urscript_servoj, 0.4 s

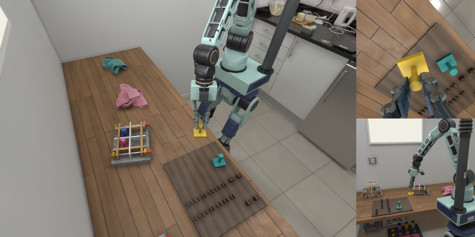R joints -20 19 2 118 15 32 -39, 455 209 184, 14 21 -97, -75 66 4, 20. Torso joints 403. Camera 855 566 765, -42 -55 -72, -80 60 2
servoj([-0.3464, 0.3351, 0.0266, 2.0511, 0.2617, 0.5649, -0.6856])
rq_move(217)
set_torso([0.403])

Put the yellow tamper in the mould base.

servoj([-0.4161, 0.4246, -0.1469, 1.8990, 0.1889, 0.6219, -0.3154])
rq_move(255)
